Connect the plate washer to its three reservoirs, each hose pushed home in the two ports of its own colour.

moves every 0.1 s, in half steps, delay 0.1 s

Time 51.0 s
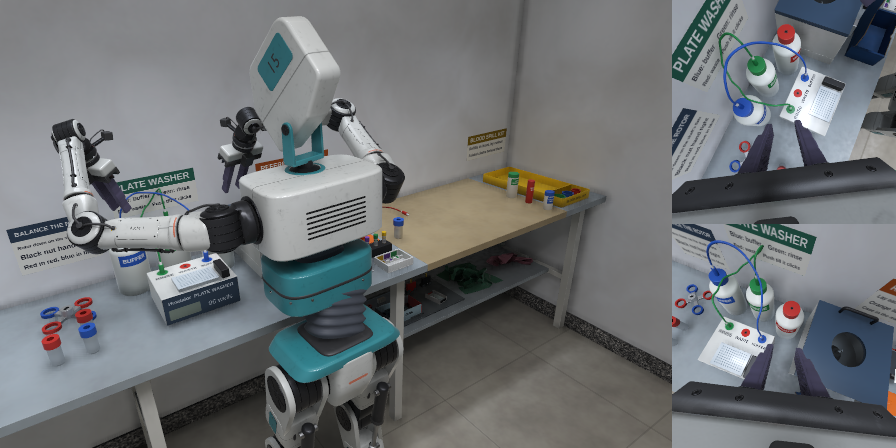C524 R408623611463586534569501573040e498570626 L334623576516593534590500457040e351608502

B498500494
B496500487
L500500500 B494500480
R502500501 L502500501 B492500473
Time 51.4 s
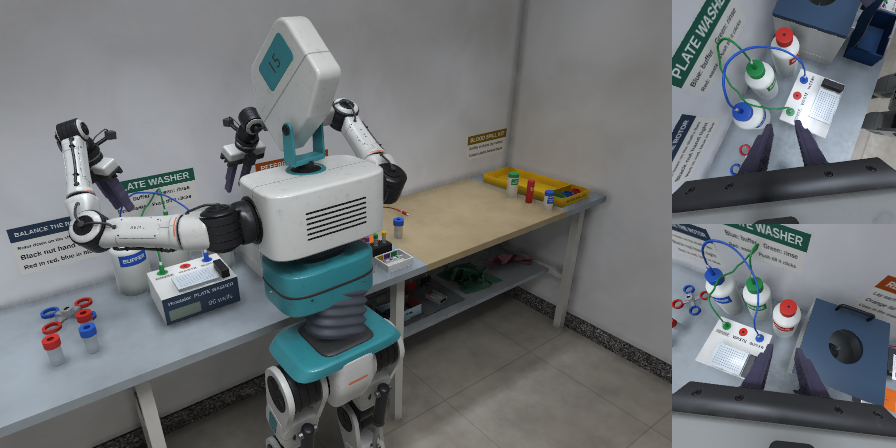C524 R411623612464586535571500571040e500570625 L336623579517593533589500454040e351608504

B491500467
L502500501 B489501461
B487501455
R501500498 B485501449
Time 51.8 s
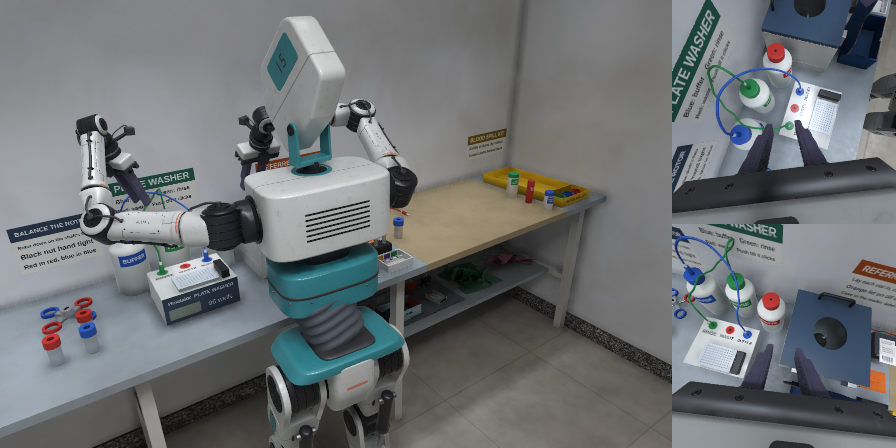C524 R424623616468586539578501563040e513570620 L346623591521593531584500445040e352608514

L502498501 B484501443
B483501438
R502500501 B482501434
B481501431
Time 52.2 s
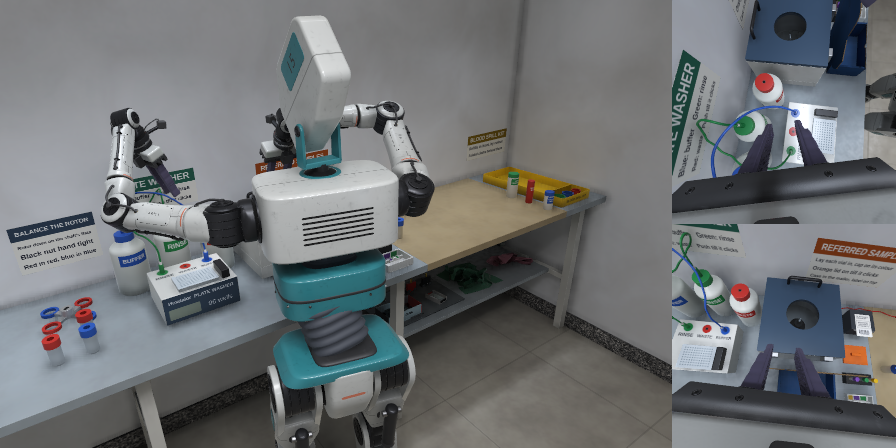C524 R446623619476586544588501548040e533570607 L365623609526593527572500431040e357608531

B479501427
B478501424
B478502422
R500498500498502499500 L500500500 B478502420
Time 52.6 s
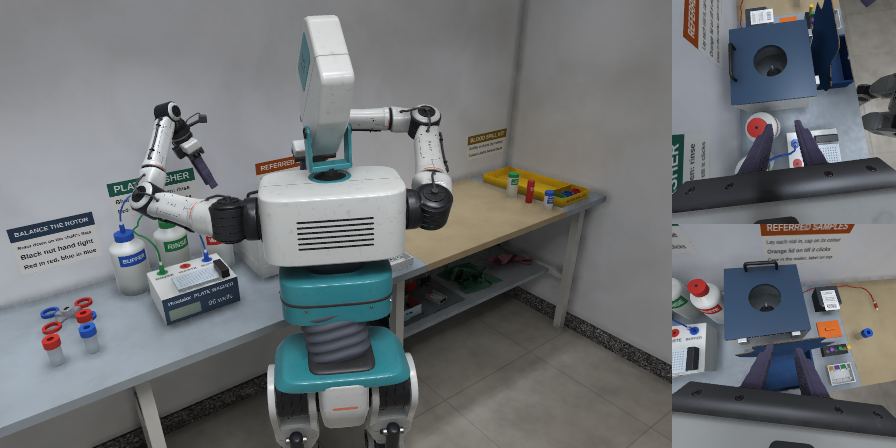C524 R475623617486586548596501526040e557570586 L393623626531593520555500416040e367608552

B477502418
B477502417
R501500498 B477502418
L500500500 B477501418
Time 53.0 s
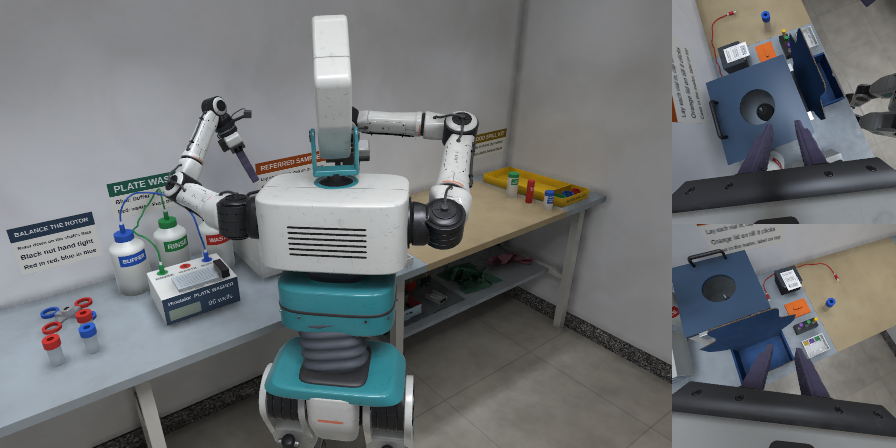C524 R505623607499587550600500500040e575570557 L427623636535593511532500405040e383608571

L500500500 B477501419
B478502421
B478502423
B479501425
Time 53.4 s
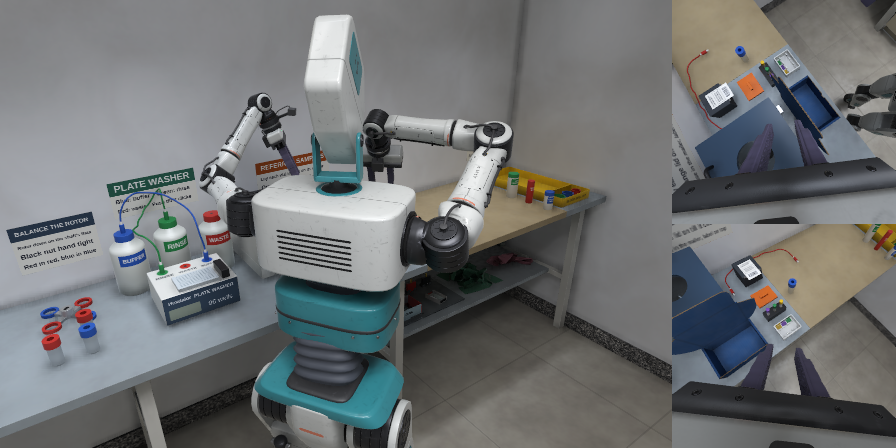C524 R530623591512587548597501476040e586570524 L463623638537593502507500400040e404608586

B480501428
B481501432
B482501437
B483501441
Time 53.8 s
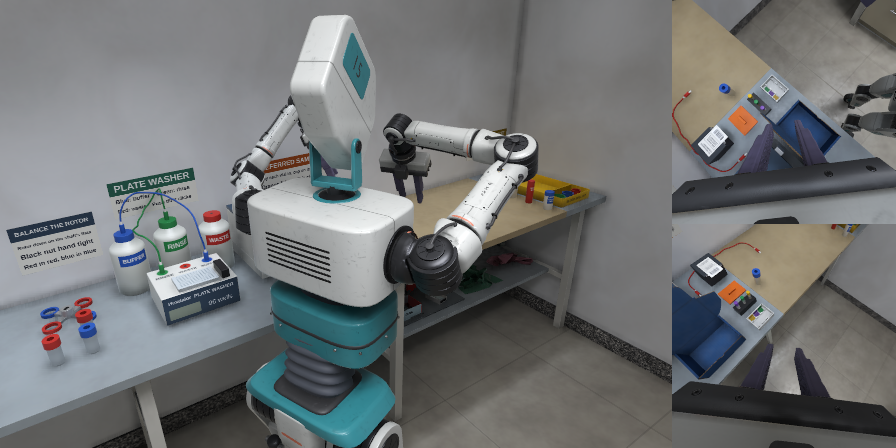C524 R549623571522587545589501455040e589570493 L494623632537593494485500401040e426608594

R499500502 B485501446
L499500502 B487501452
B488501458
R499500502 B489500463
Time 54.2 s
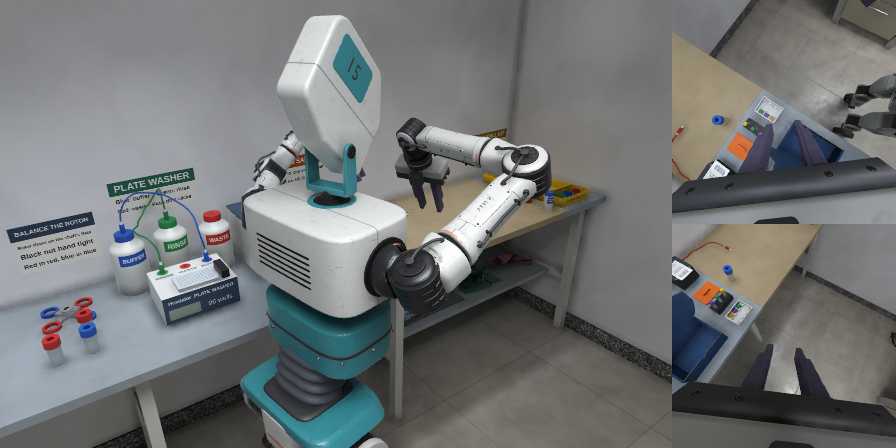C524 R560623555529587540581500441040e587570470 L515623623535593489470500405040e442608597

L497500500 B491500469
R500500500500498500500 B494500476
B496500483
L499502502 B497500490
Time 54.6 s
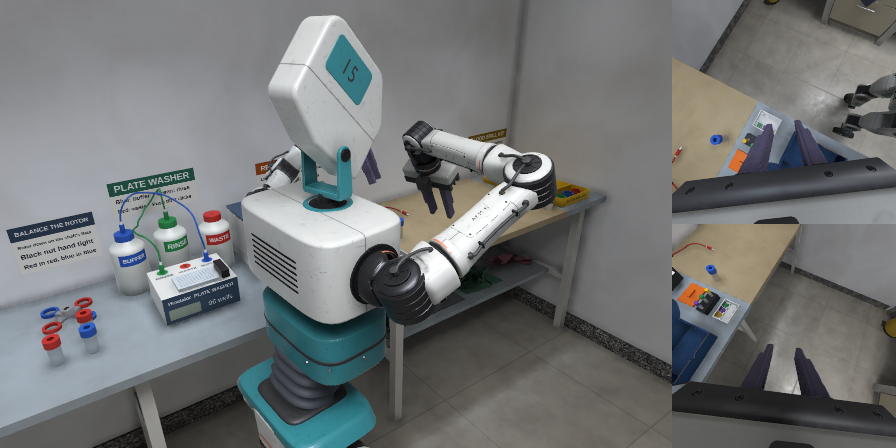C524 R564623545532587538576500435040e583570457 L525623617534593486461500408040e452608597

R499500502
B503500500
B509500500
B515500500
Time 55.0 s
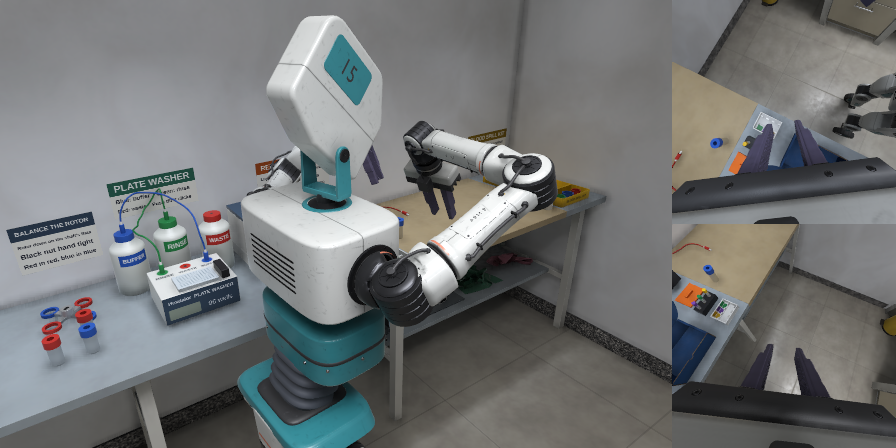C524 R565622544533587538575500434040e583570455 L527623617534593485460500408040e454608598

B521500500
B527500500
B532500499
B537500499
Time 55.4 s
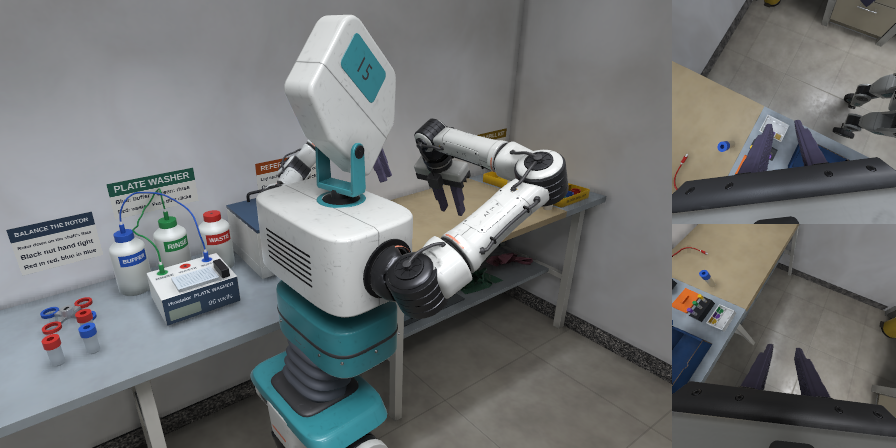C524 R573622550533587538575500434040e590570460 L535623623534593485460500408040e461608603

L502500501 B542500499
B547500499
B552500499
B555500500
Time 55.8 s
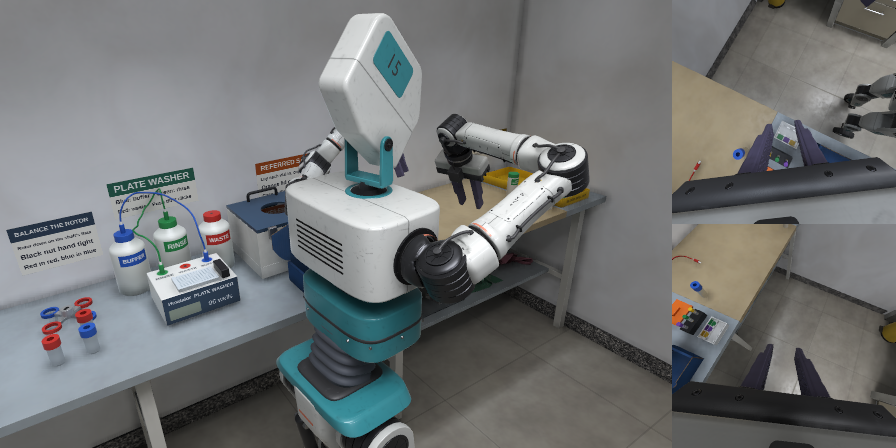C524 R589622562533587538575500434040e605570471 L551623635534593485460500408040e476608614

B559500500
B562500499
B565500499
B567500499
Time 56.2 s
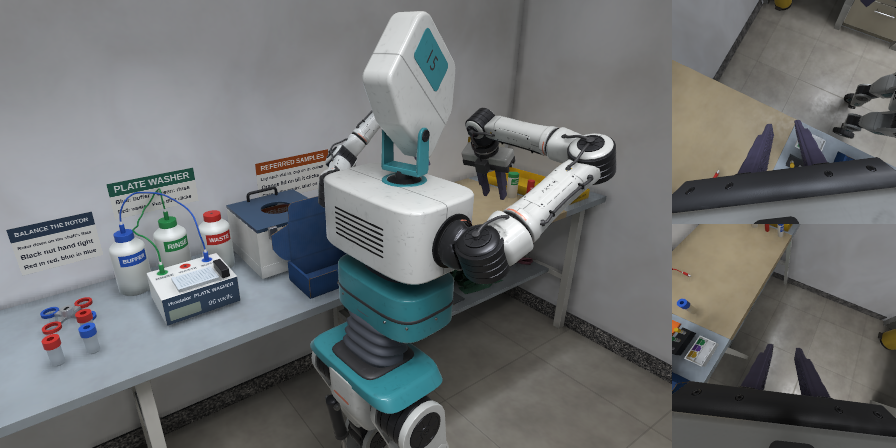C524 R611623577533587537575500434040e626570486 L573623650534593485460500408040e497608629

B569500499
B570500499
B571500499
B572500499
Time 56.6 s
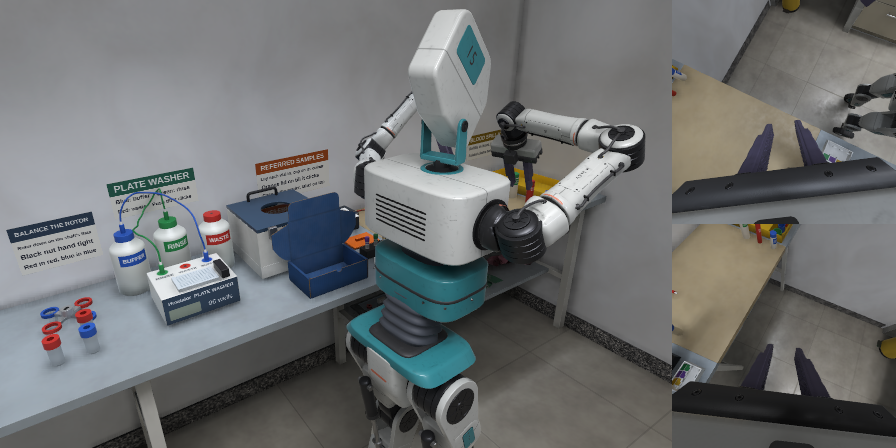C524 R636623596533587537575500433040e651570504 L599623669534593485459500409040e522608648

B572500499
B571500499
B570500499
B569500499
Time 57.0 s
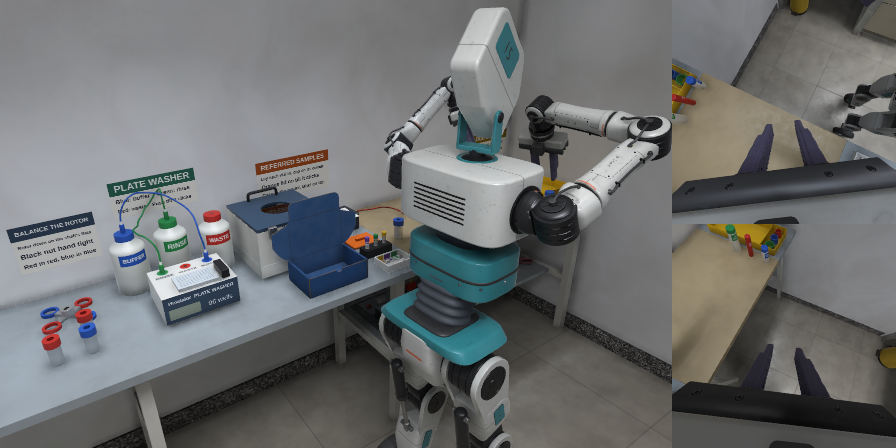C524 R663623614533587537574500433040e676570523 L625623687534593485459500409040e549608667

B567499499
B564499499
B561500499
B558500499
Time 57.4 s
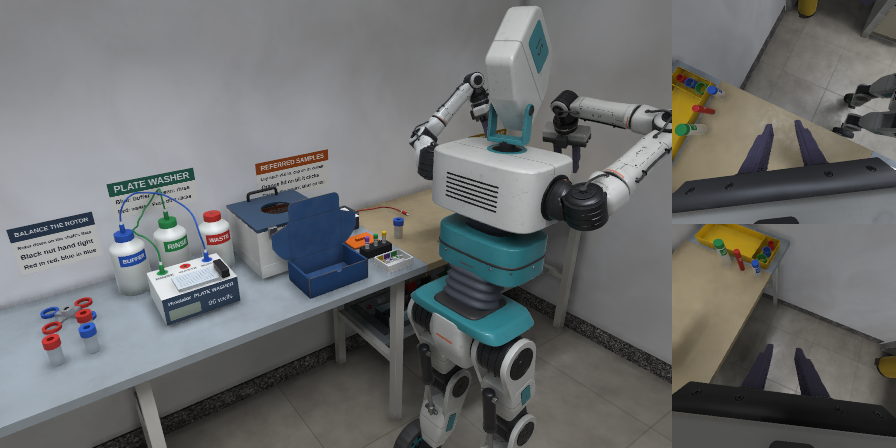C524 R687623631533587537574500433040e701570540 L650623704534593485459500409040e574608684

B555500499
B551500499
B546500499
B541500500
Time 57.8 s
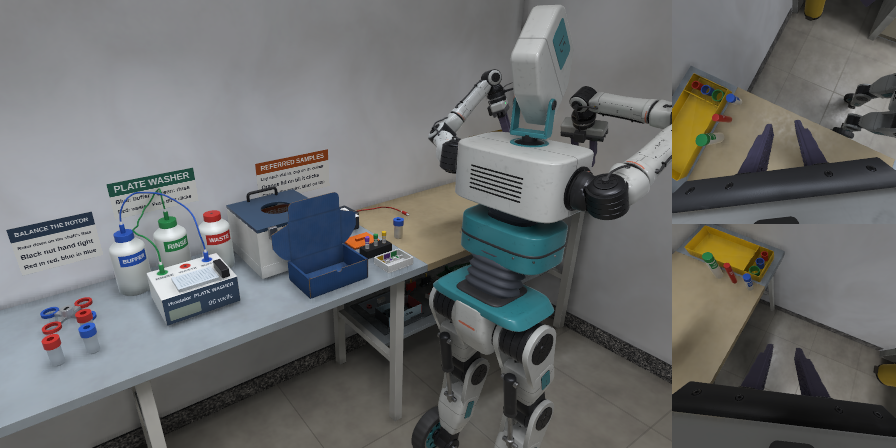C524 R707623645533587537574500433040e721570554 L670623718534593484459500409040e594608699

B536500500
B531500500
B525500499
B519500499
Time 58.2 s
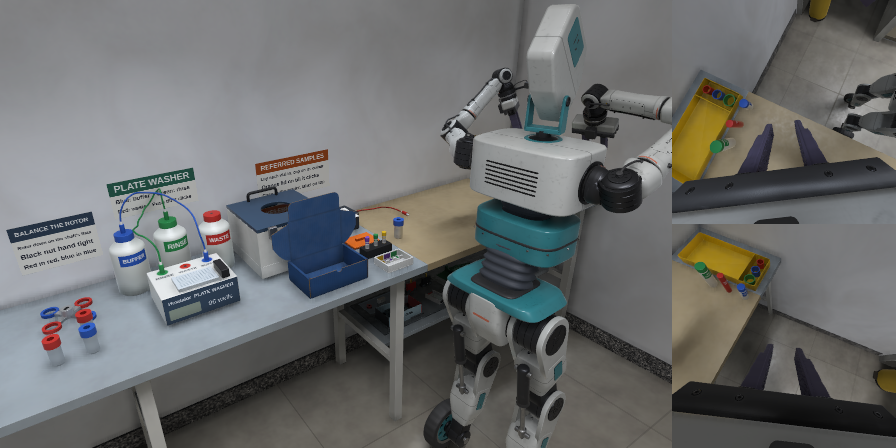C524 R719623654533587537574500433040e734570563 L682623727534593484459500409040e608608708

B514500500
B508500500
B503500501
B501500505
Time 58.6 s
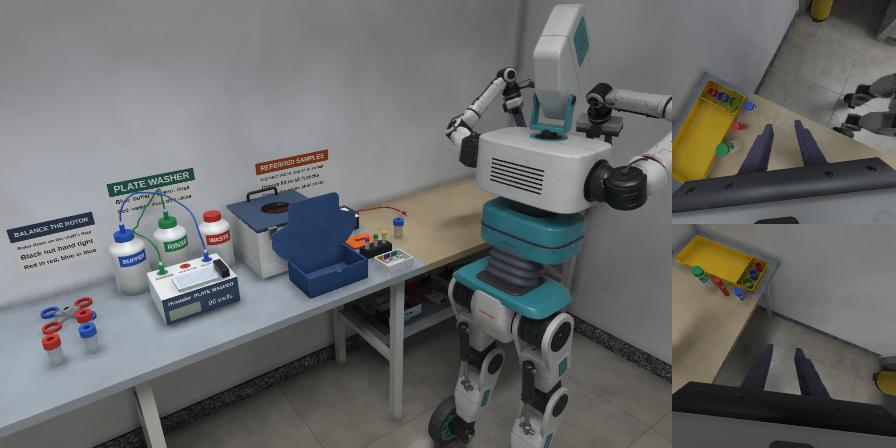C524 R724623657533587537574500433040e740570567 L687623730534593484458500409040e613608712

B503500512
B506500520
R500502503 L500502503 B508500528
B509501535
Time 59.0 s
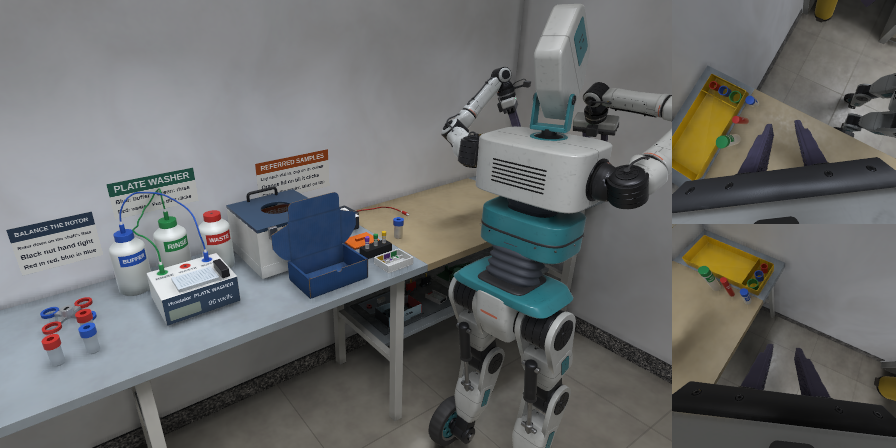C524 R721623661531587538577500436040e741570572 L681623733535593486463500407040e609608712

L497500500 B511501542
L497500500 B513500548
B514500554
R500500500 L500500500 B516501560
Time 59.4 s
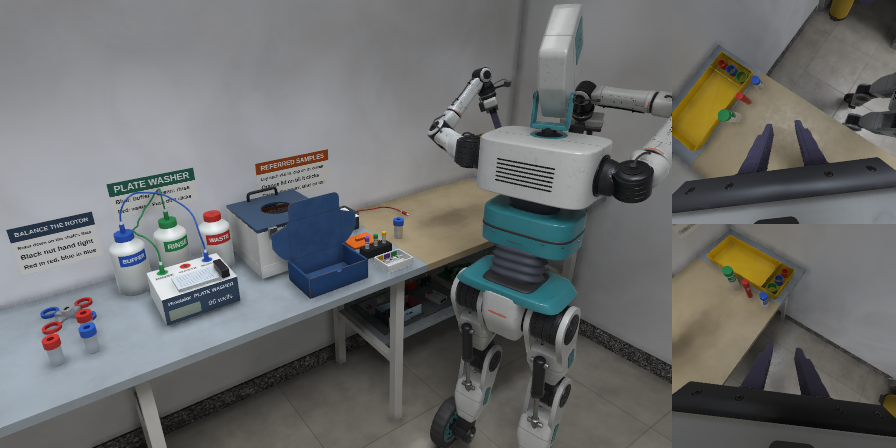C524 R713623676526587542585500447040e744570589 L663623742536593491476500403040e596608711

B517501565
B518501570
R499500502 B519502573
L498500499 B520502576
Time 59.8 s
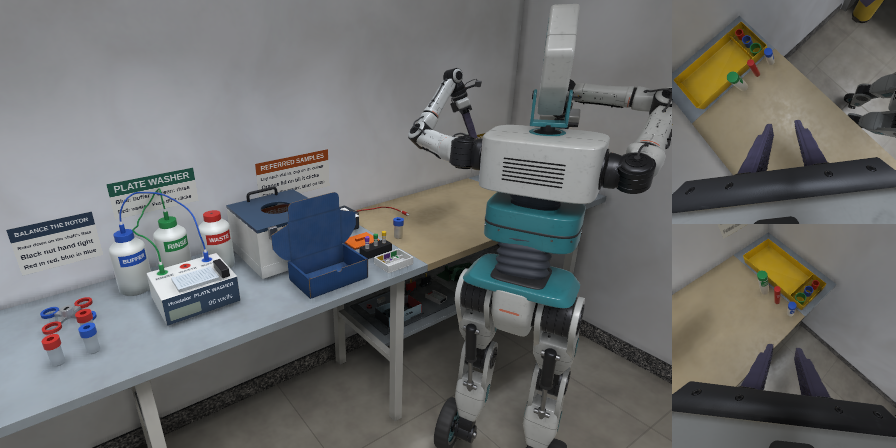C524 R696623696517587547594500466040e746570616 L634623749537593499496500400040e576608706

B520501578
B521501580
B521502581
B521502582
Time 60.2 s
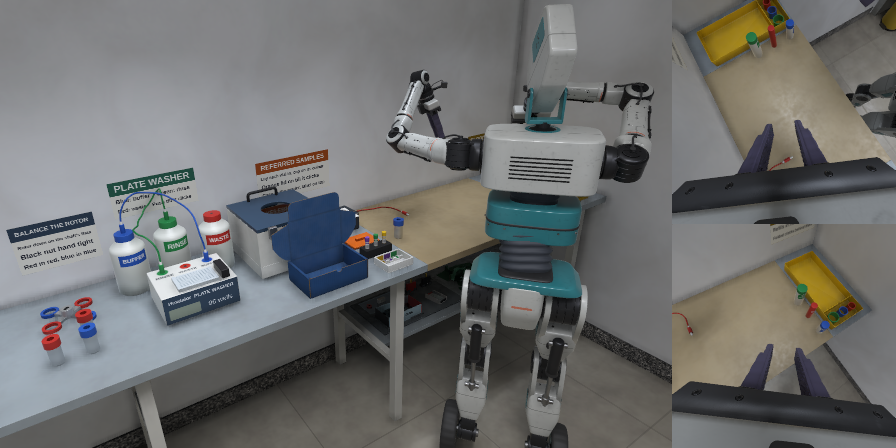C524 R673623714505587549599500490040e740570648 L599623751537593508521500402040e554609695

B521502581
B521501580
B520501578
B519501575
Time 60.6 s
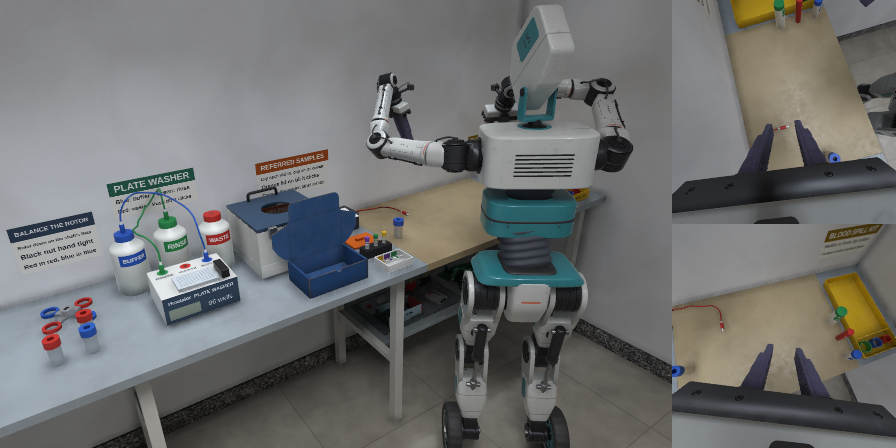C524 R644623726492587549599500515040e726570679 L564623744534593517544500410040e534609678

B519502572
B518501568
B516501563
B515501557
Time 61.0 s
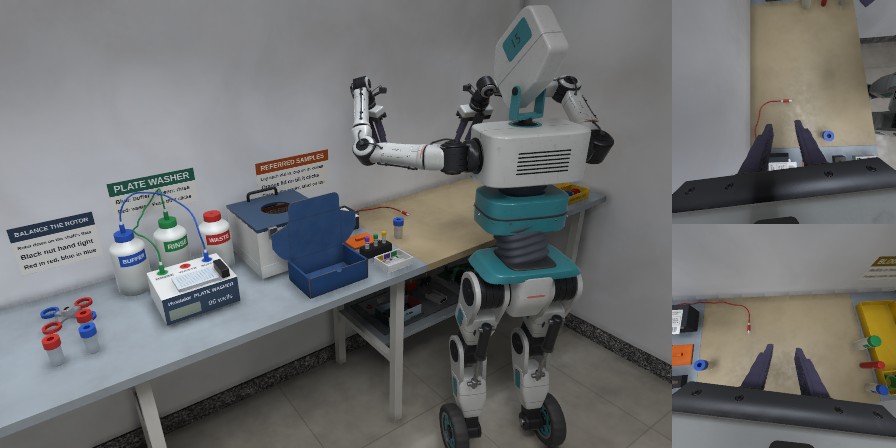C524 R618623731482587546593500536040e707570703 L536623730529593523563500422040e520609659

B514501552
R502500501 L500500503 B512500546
B510500539
B508500532
